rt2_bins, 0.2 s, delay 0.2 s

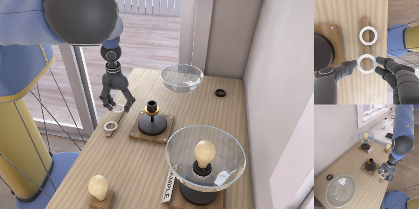R 511 -65 59, 0 0 -100, -95 30 0, 49, tips 0 -37 177, 15 34 178, -15 34 178. Base. Camera 743 -850 713, -6 78 -63, 100 7 -1

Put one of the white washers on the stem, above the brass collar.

0 148 121 156 128 128 128 198 128 128 128 128 128 128 128 128 128 128 128 128
